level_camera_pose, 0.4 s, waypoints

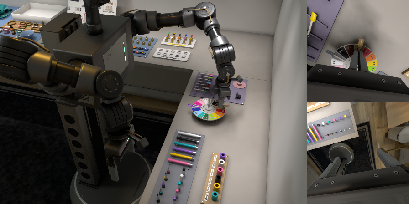R -119 739 611, 0 100 0, -34 0 -94, 110. L 297 960 1143, -1 100 0, 7 0 -100, 4. Base. Camera 1023, -2 63 77, 100 3 0
R470685403500600500466500406110 L574740536499600500507500400004 B500500500

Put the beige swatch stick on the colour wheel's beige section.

L574741536500600500507500400002
